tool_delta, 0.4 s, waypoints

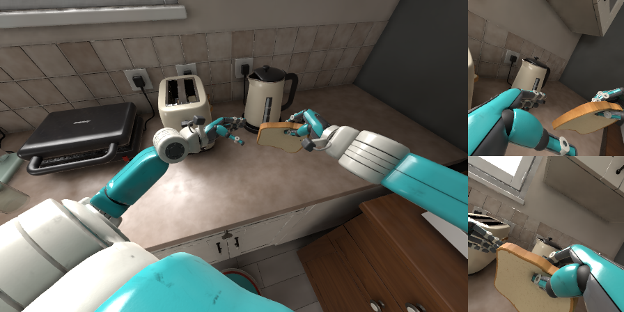R 122 231 278, -52 71 47, 9 -50 86, 3, tips 10 23 82, 14 36 83, 3 36 83, -8 31 81, -18 32 72. L 19 248 288, 97 21 -9, -9 1 -100, 63, tips 10 8 81, 14 -69 82, 3 -70 83, -8 -70 80, -19 -69 68. Camera 454, 0 76 65, 100 0 0

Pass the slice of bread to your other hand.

R500500500500500500498t500502499i500499500m500500500r500500500l500500500 L499498503499500502499t500496501i500503501m500505500r500505500l500503502
